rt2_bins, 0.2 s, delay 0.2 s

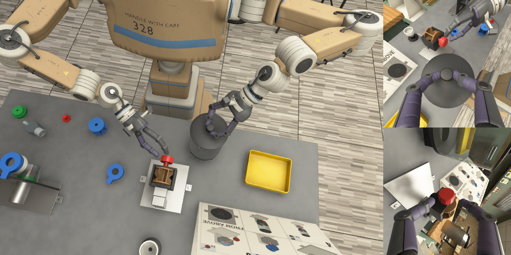R 473 54 974, 51 72 -47, 2 54 84, 49, tips 0 -33 146, 0 33 147. L 391 204 1044, 37 -55 -75, -83 -56 0, 18, tips 0 17 144, 0 -17 146. Base. Camera 680 161 1740, -37 -2 -93, -14 99 3

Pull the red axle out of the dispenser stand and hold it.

0 130 132 126 128 128 128 154 128 128 128 128 128 128 128 128 127 128 128 128 249 128 128 128 128 128 128 128 128 128
